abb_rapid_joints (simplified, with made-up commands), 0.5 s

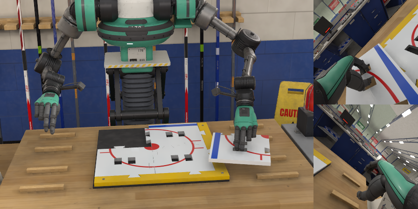R joints -6 35 -2 115 7 -38 25, 522 -312 152, 51 -8 -86, 86 4 50, 67, tips 15 6 124, 24 88 125, 6 88 125, -10 40 66, -21 39 59. L joints 35 55 -46 84 54 -42 10, 562 330 73, 5 1 -100, -97 23 -5, 16, tips 15 -31 124, 24 -62 125, 7 -63 125, -10 -42 56, -22 -42 51. Torso joints 348. Base. Camera 1963 -50 785, -93 6 -36, 7 100 -2
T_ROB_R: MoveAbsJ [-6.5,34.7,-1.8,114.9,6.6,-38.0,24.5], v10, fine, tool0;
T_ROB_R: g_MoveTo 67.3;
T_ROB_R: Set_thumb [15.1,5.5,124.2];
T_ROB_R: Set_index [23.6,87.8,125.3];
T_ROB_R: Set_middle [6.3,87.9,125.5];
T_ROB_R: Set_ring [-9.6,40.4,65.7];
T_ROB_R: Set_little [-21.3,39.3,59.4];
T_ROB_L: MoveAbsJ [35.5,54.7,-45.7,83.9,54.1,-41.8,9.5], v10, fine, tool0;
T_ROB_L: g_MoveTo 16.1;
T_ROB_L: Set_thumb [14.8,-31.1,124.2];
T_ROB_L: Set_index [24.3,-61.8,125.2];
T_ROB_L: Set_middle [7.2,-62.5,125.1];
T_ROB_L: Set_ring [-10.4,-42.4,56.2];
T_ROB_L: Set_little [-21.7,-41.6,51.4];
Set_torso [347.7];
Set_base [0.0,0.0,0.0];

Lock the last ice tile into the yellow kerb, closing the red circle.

T_ROB_R: MoveAbsJ [-6.5,34.8,-1.8,115.0,6.6,-38.0,24.5], v10, fine, tool0;
T_ROB_R: g_MoveTo 67.7;
T_ROB_R: Set_thumb [15.5,5.2,124.1];
T_ROB_R: Set_index [23.6,87.9,125.2];
T_ROB_R: Set_ring [-9.7,40.7,64.9];
T_ROB_R: Set_little [-21.2,39.3,59.4];
T_ROB_L: MoveAbsJ [35.4,52.9,-51.2,96.3,58.2,-43.5,-1.6], v300, fine, tool0;
T_ROB_L: g_MoveTo 1.1;
T_ROB_L: Set_thumb [17.9,-59.3,112.3];
T_ROB_L: Set_index [21.2,-46.6,119.2];
T_ROB_L: Set_middle [5.8,-47.8,118.5];
T_ROB_L: Set_ring [-10.6,-42.6,55.9];
T_ROB_L: Set_little [-21.3,-41.6,51.3];
Set_base [0.0,0.1,0.0];
